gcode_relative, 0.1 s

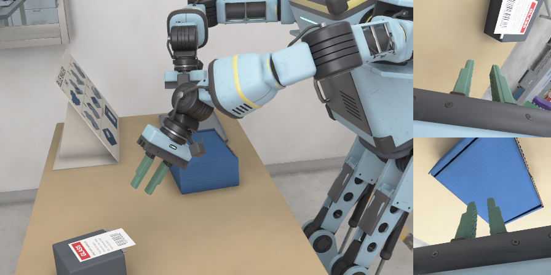R 500 -49 959, 7 22 -97, -92 39 2, 18. L 682 318 940, 60 9 -79, 78 18 61, 27. Base. Camera 809 1463 1487, -22 -91 -36, -97 25 -5

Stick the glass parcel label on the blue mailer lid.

T1 G91 G1 X3.9 Y-2.2 Z0.5 A0.2 B-0.1 C3.5 S14.0
T2 G91 G1 X4.6 Y16.8 Z-3.0 A0.9 B-2.2 C1.0 S27.1
